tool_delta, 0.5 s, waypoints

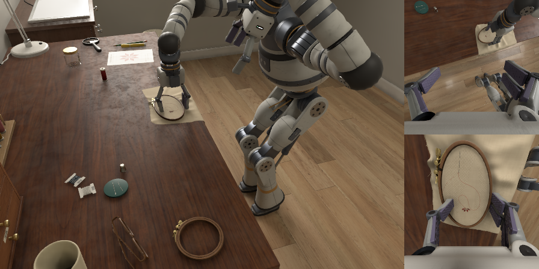R -103 606 923, 0 100 0, 93 0 37, 79. L 83 348 762, -40 90 17, 0 -18 98, 120. Camera 627, 0 62 78, 100 0 0

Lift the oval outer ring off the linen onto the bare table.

R501501510501500499495 L501499501500500500500
